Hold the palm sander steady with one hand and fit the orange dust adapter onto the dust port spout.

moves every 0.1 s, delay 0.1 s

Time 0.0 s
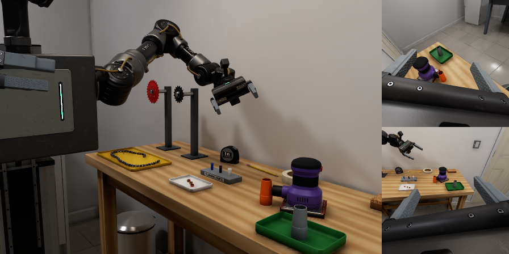C510 R437506411590514542544469416110e338538356 L534529516509529405409542504110e474473604

hold
R501500500501500501500 L501501498500499501500
R503501500503501502460 L502503495501497501465
R506503501506502504460 L504506490501494503500
R509505502509503507464 L507510484502491505500
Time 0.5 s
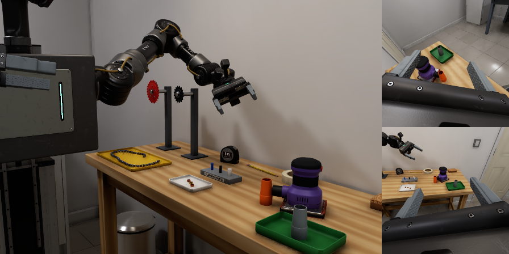C510 R438507411590514542544473415088e339538355 L534529515512530405409540501088e475473604

R512507502511503509500 L510513478502488507500
R515508502513504510500 L512515474503485508500
R516508502515504511500 L513517472503484509500
R516508503515504512500 L512517472504484509500
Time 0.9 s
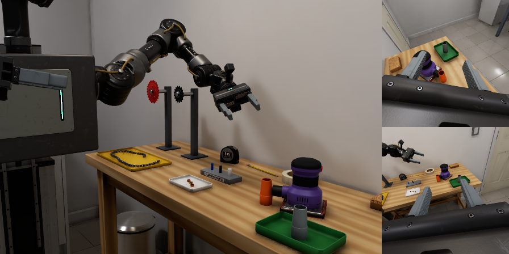C510 R443510412589519540542494410060e344537355 L539535505525535410406531485075e480472601

R516508503515504512500 L512517472504483508500
R515508503515505511500 L512517472503483508500
R515508503515505511500 L511518475503483509500
R516508503515504511500 L510519478503483509500
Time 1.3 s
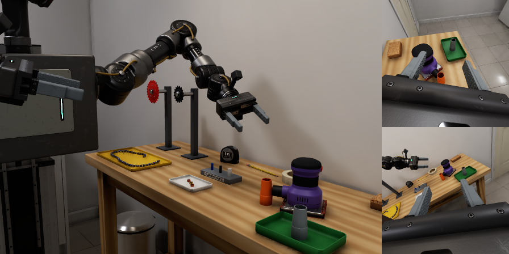C510 R450513413588525540535521409060e352534356 L544543494540543419409520465075e491474595

R516508503515504512500 L507521484504484509500
R515508503515505512500 L504523491504484509500
R515508503515505512500 L501524498503483509500
R515508503515504511500 L499525503503484508500
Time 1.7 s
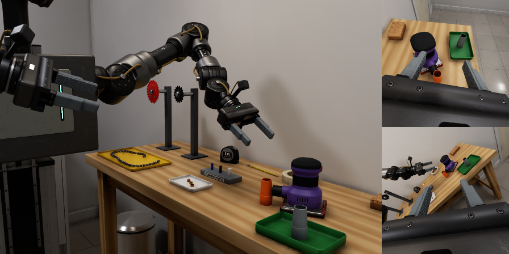C510 R457517415586532540524546414060e359533357 L547552488552553433417511445075e502477587

R515508504515504511500 L499527505504484509500e520501477
R515508504515504511500 L498528506504484509500e521498472
R514507503514504511500 L498527506503484509500e521495467
R513507502512504510500 L498526506503484509500e521492460
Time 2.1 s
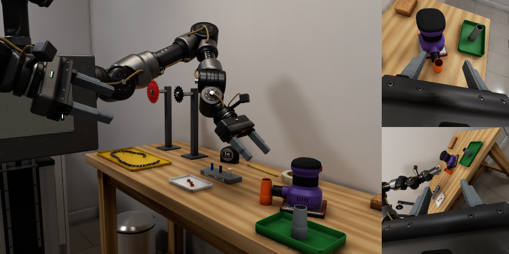C510 R464520416582537544508568427060e367532359 L546565490559564451434503425075e513477575

R510504502509503507500 L497525506503484508500
R506503501506502504500 L497522504503486507500
R502502501504501503500 L497517503502490506500
R500501500 L498511502502493504500
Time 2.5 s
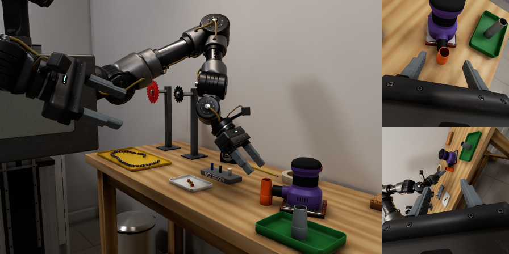C510 R467522417581539545500575434060e370532360 L545573492560571464448501414075e519474560

R500499501500500500500 L499506502501496502500
R500499501
hold
hold
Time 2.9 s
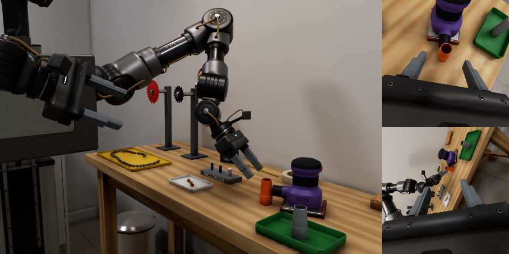C510 R467522417580539545500576435060e371532360 L545575493560573468453500412075e521471551

L500500500
L501504499
L503510498500500500481
L507518497
L510525495
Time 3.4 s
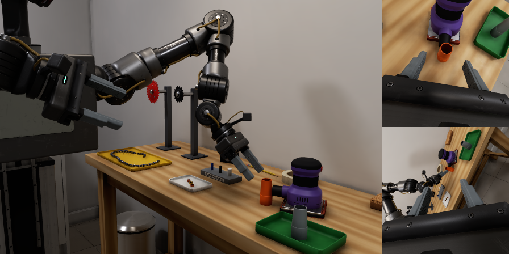C510 R467522417581539545500576435060e371532360 L546577492560573468453500412075e522473551

L512528494
L512527493
L511522494
L509516494
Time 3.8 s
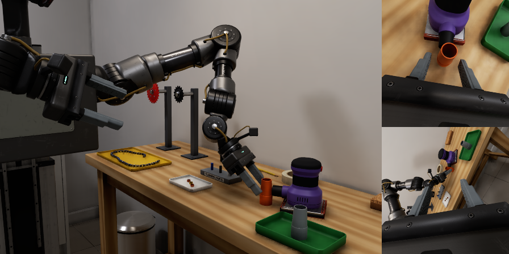C510 R467522417581539545500576435060e371532360 L550588490560573468453500412056e528485551

L507510496
L504506497
hold
hold
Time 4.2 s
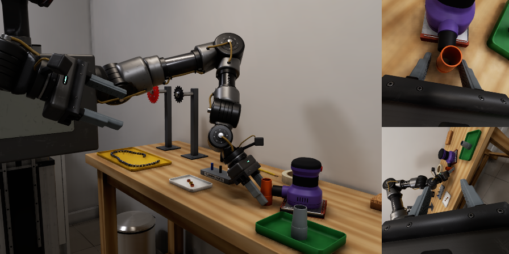C510 R467522417581539545500576435060e371532360 L554594488560573468452500412056e530490550

hold
L500500500500500500460
L500500500500500500460
L500500500500500500460
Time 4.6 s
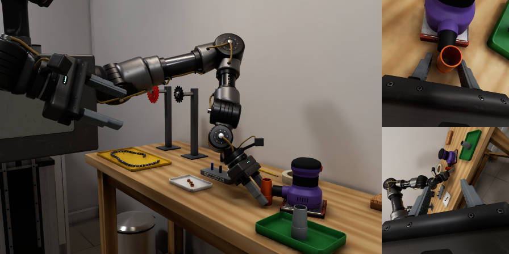C510 R467522417581539545500576435060e371532360 L554594488560573468452500412037e530491550

L500499500500500500463
hold
hold
L500500500
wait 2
R501501500501501501500 L498495501
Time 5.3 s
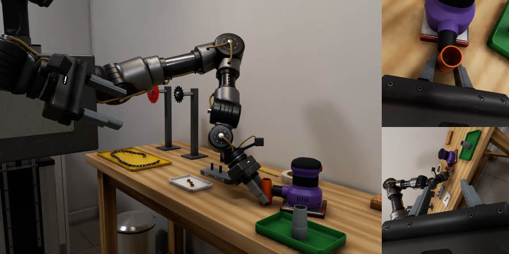C510 R467522417581539545500576435060e371532360 L554594488560573468452500412033e530491550

R503502501503501502500 L495488502
R506503502506502505500 L491478504e492477504
R509504502509504507500 L489471504500501500500e489471503
R512506502511506509500 L486468500500504499500e487469503
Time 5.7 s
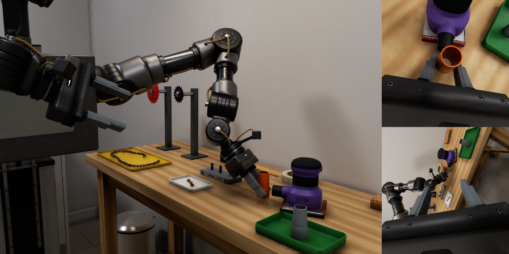C510 R469523418580540545494580440060e372532361 L551587489560573467452500412033e528486551

R514507503511508510500 L485470494501507497500e489476503
R515508503512509511500 L485477485501511496500e494489506
R515507502512509512500 L486483477501515495500e498501508
R515508502512508512500 L486489474501517494500e502511510
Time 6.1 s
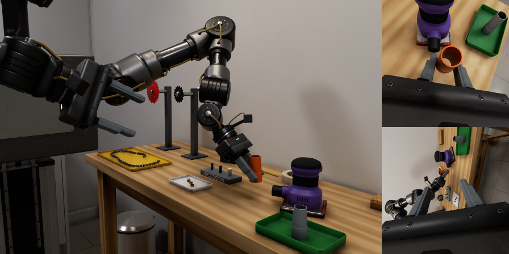C510 R475526419578544544476586456060e378531363 L545576485558571460442503419033e524477553

R515508503512509511500 L486491472500518494500e503516511
R515508503512509511500 L486491471500518494500e504518510
R515507503511509511500 L485491471500518494500e504517507
R515507503511509511500e514491507 L485491471500518494500
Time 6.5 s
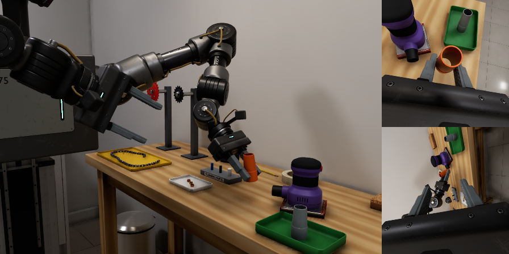C510 R481529420576550542457587475060e385530367 L539572473553566447424510436033e525481556

R515508503512509512500e512485505 L485490471500519494500
R514507502512509512500e510488505 L485491471501519494500
R514507502512509511500 L484491471501518494500
R514508503512509511500 L484491472500518494500
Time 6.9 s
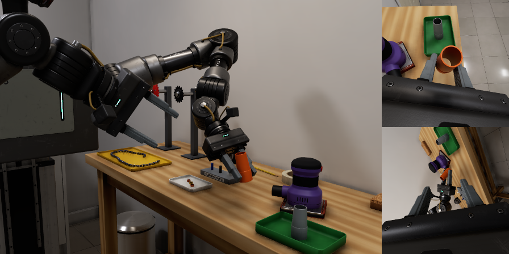C510 R488532421572555542440580496060e390525369 L533568461543563435411518459033e526486556

R515508503512509511500 L484491472500518494500
R515507504511509511500 L485491473500518494500
R514507504511509511500e513490509 L485491472501518494500
R514507503512509511500e510487507 L484491472501519494500
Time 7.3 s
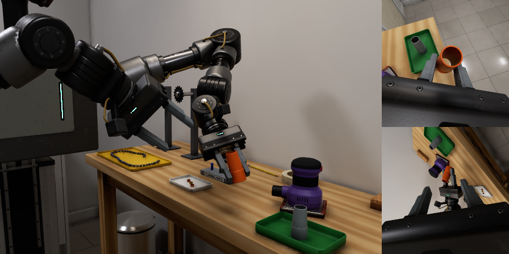C510 R494536423568560543429568518060e397524374 L527565449530560426405527483033e528486551

R514506502512509511500 L483491472501519494500
R512506502511508510500 L484491473500518494500
R511506503509506509500 L484491474500518494500
R508504502506505506500 L484492474500518494500
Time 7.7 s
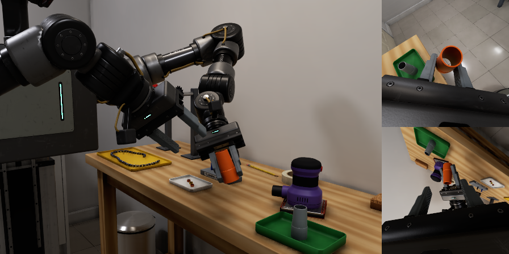C510 R500539424564563545423552537060e402520378 L520561438515559421407536509033e529483542

R505502501504503504500 L484491474501518494500
L485492476501516494500
R500500500 L487493479500514495500
L491496486500510497500
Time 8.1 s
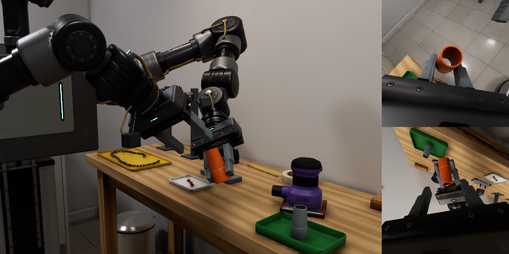C510 R502540424562564546422546542060e404519381 L514558427501559419416543531033e528479533

L495497492500506498500
L497498497500503499500
L499499499
hold
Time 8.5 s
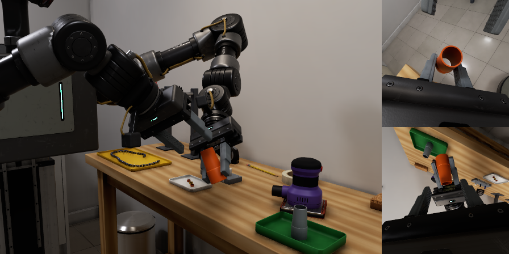C510 R502540424562564546422546542060e404519381 L512557424495559420420546538033e528478529

hold
R502502501
R504504503500500500490
R507507506
R509510507
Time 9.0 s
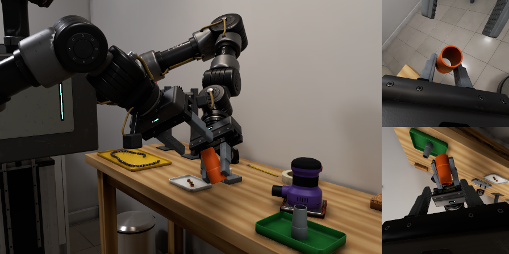C510 R503540425562564546422546542059e405519381 L512557424496559420420546538033e528478529

R512512509
R512513510
R511512508
R509509507
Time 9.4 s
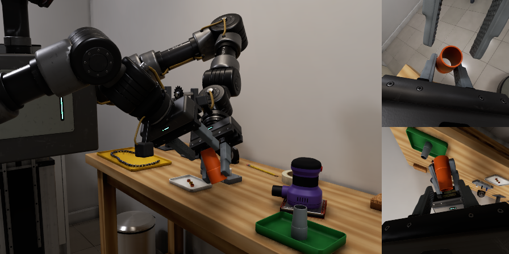C510 R507545428562564546422546542050e408521385 L512557424496559420419546538033e528478529

R506505504
R503503503
hold
hold
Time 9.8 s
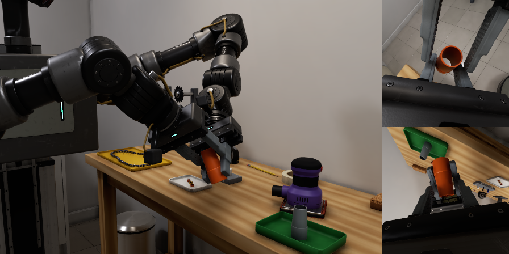C510 R510548430562564546422546542050e410522387 L512557424496559420419546538033e528478529

R500500500500500500460
R500500500500500500460
R500500500500500500460
R499500500500500500460
R499500500500501500469
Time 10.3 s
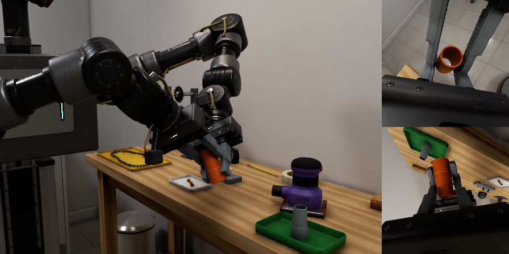C510 R510548430562564546422546542031e410522387 L512557424496559420419546538033e528478529

hold
hold
hold
L500500500500499500524
R500500500500500500500
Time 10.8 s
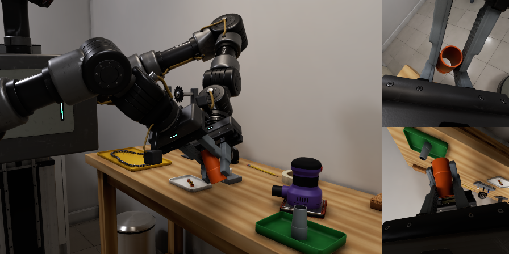C510 R510548431562564546422546542030e410522387 L512557424495559420420546538033e528478529

hold
hold
hold
hold
L500498502
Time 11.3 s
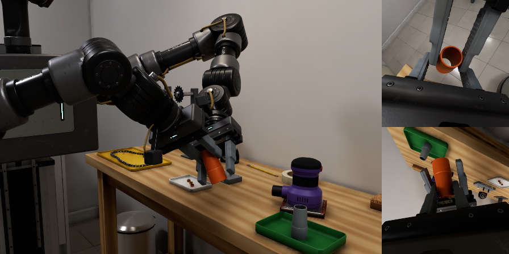C510 R510548431562564546422546542030e410522387 L512557424496559420419546538057e528478529

L500494507
L502490514500499500500
L504487522499497501500
R499500502499500499500 L508488525498494502540
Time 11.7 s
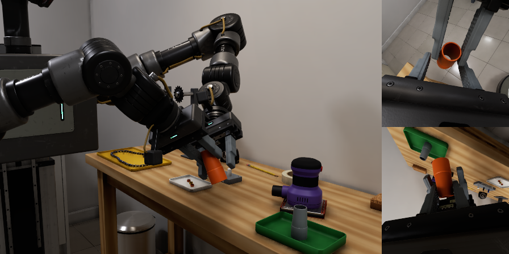C510 R510548430562563546422546542030e410522387 L512554428497559419419546537057e528477533

R499500504498500497500 L514492526497490503540
R499503507497499494500 L519496524496486504540
R498505512496498490500 L521501522496483505540
R497506516495498487500 L522503520496482505532
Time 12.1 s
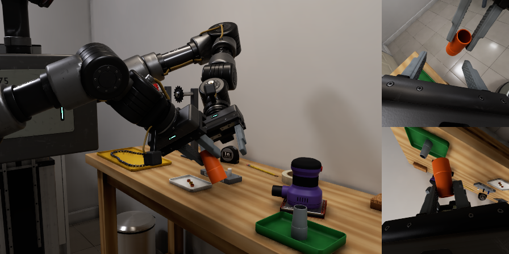C510 R510550434567560544425554539030e408527386 L520551440509555417411542518088e526483552

R496507519494498485500 L523504520495481505500
R495507522493497483500 L523504520495481504500
R495508523492497483500 L523505521495481504500
R495508523492498483500 L523504521495481505500
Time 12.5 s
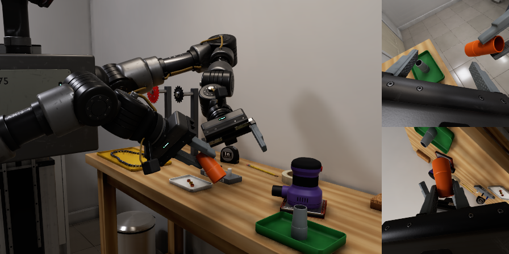C510 R508552441576549541437571531030e405537385 L528553447526550418407537494105e526489560

R495507523492498483500 L523504521495481505500
R494507523492499483500 L523504521495481505500
R494508522492500483500 L522504521495481505500
R495508522491500483500 L523504522496481505500
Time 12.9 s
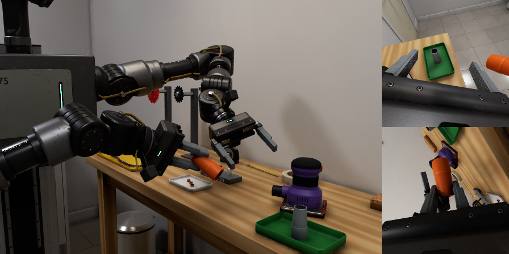C510 R506555451586535538456587521030e400550386 L538555456544547423410528466105e524497568

R495508522490501484500 L522504523496481504500
R494507522490502484500 L522504523495481504500
R494507522490502484500 L522505523495481505500
R495507521491502485500 L523505523495481505500
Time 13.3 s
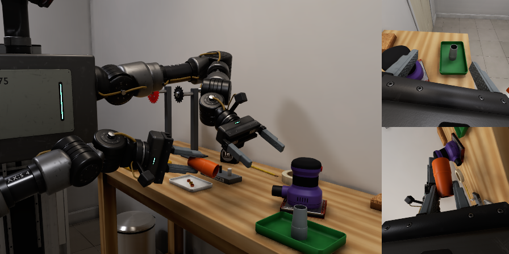C510 R504559460593519533477597508030e396564391 L547557466560546434421519441105e523502572

R495506519492502486500 L523504523495481505500
R495505514493501489500 L522505523496481505500
R496503509495501492500 L522505523496481504500
R498501504 L519505522496482504500
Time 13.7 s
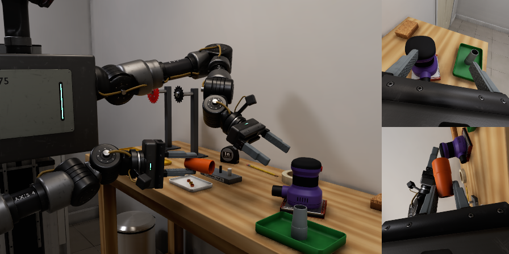C510 R502561467595505529496600496030e393575400 L558559476574547451442508419105e523493568

R499500502499500498500 L518505521496484504500
R500500501 L515503517497487504500
R500501501500500500500 L510502512498491503500
R500500500 L505501506499495501500
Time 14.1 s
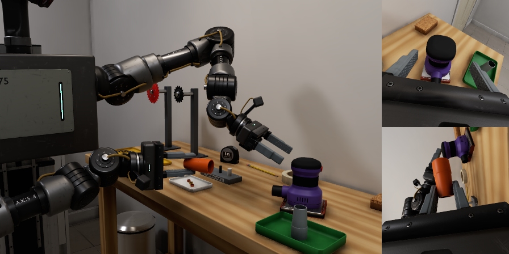C510 R502562468596504529497600496030e393575400 L564560483579548463457501410105e524483560

hold
hold
hold
hold
L502504499
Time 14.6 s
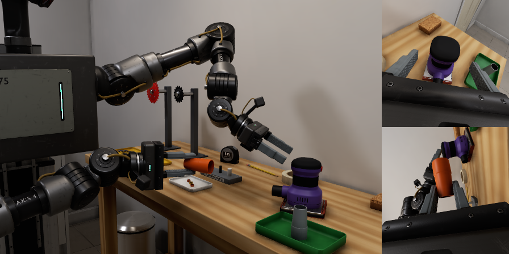C510 R502562468596504529497600496030e393575400 L565561484580548465460500409105e524481557

L506509497
L511517495e507520502
L516524493e509527501
L519527492
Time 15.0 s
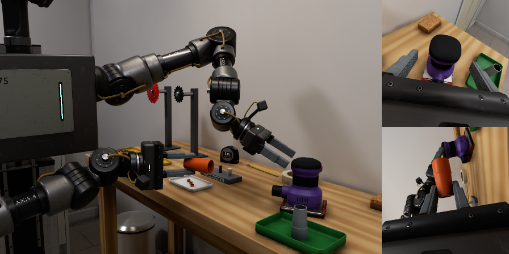C510 R502561468596504529497600496030e393575400 L567564483580548465460500409105e525485557

L521526491500500500487
L519520491
L515513492
L510507495
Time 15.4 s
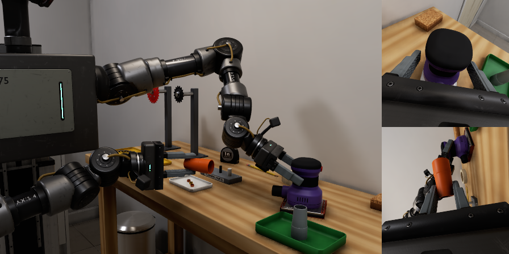C510 R502562468596504529497600496030e393575400 L576575479580549465460501408092e529494553

L506503497
hold
L500501499
hold
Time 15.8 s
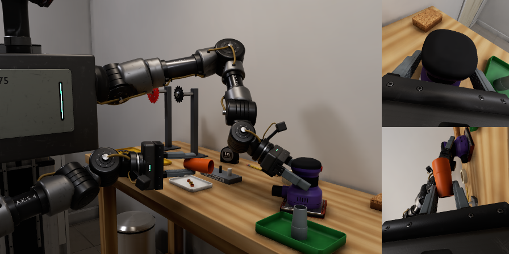C510 R502562468596504529497600496030e393575400 L579577478580548465460500408092e530495551

L500500500500500500460
L500499500500500500460
L500499500500500500460
L499500500500500500460
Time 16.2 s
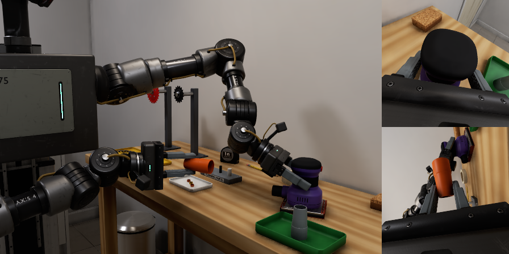C510 R502562468596504529497600496030e393575400 L579577478580548465460500408069e530495551

L499500500500500500460
L499500500500500500490
L499500500500500500490
L499500500500500500490
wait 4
L499495500
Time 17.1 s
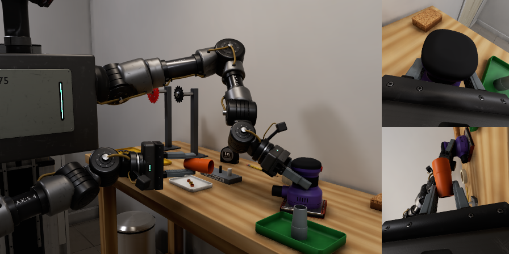C510 R502562468596504529497600496030e393575400 L579577478580549465460500408064e530495551

L499489500
L499476500
L499463498
L498454497
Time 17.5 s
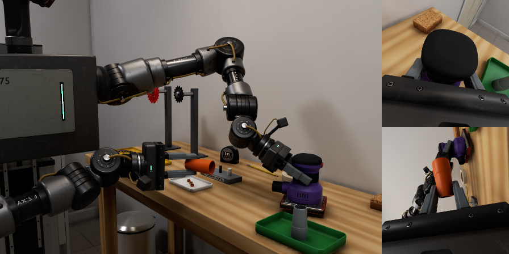C510 R502562468596504529497600496030e393575400 L579573478579550465460500409064e529493553

L497449496
L493454491499501499500
L488463484
L480475474499502498500
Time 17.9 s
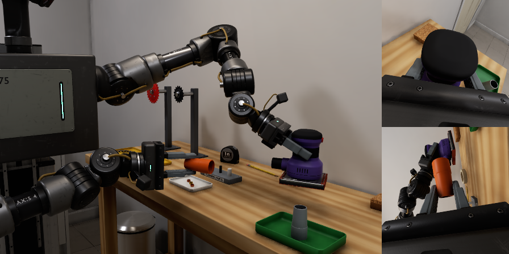C510 R502562468596504529497600496030e393575400 L577556476579550464459500409064e525482554

L474484464499503498500
R500499498 L468492457500504499500
R503499497 L466495454500504500500e494478430
R507499494 L464497454500504500500e496493437
